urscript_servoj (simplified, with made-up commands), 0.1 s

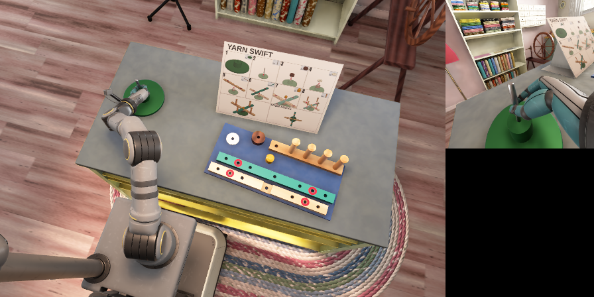R joints -9 52 35 95 58 -57 14, 598 268 93, 66 48 -58, 58 -81 0, 0, tips 14 31 105, 13 50 105, 6 38 53. Torso joints 491. Base. Camera 44 -230 1184, 34 10 -94, 27 -96 0
servoj([-0.1611, 0.9160, 0.6177, 1.6624, 1.0125, -1.0031, 0.2475])
rq_move(255)
set_thumb([0.014, 0.031, 0.105])
set_index([0.013, 0.050, 0.105])
set_middle([0.006, 0.038, 0.053])
set_torso([0.491])
set_base([0.000, 0.000, 0.0000])

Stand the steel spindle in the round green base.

servoj([-0.1614, 0.9178, 0.6173, 1.6610, 1.0124, -1.0028, 0.2473])
rq_move(253)
set_thumb([0.014, 0.030, 0.105])
set_index([0.013, 0.051, 0.105])
set_base([0.000, 0.000, -0.0004])
